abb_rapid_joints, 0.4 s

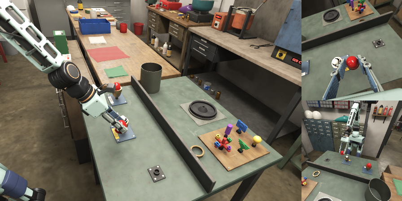R joints -22 21 -15 127 115 5 67, 562 79 126, 57 8 -82, 16 -99 1, 44. Torso joints 408. Base. Camera 528 -473 635, 21 79 -58, 98 -20 8
MoveAbsJ [-21.9,20.9,-14.9,126.6,115.1,4.8,66.6], vmax, fine, tool0;
g_MoveTo 43.8;
Set_torso [408.5];
Set_base [0.0,0.0,0.0];

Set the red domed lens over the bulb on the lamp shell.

MoveAbsJ [0.1,20.7,15.8,122.8,109.5,-5.6,68.1], vmax, fine, tool0;
g_MoveTo 41.5;
Set_base [0.1,0.0,0.0];
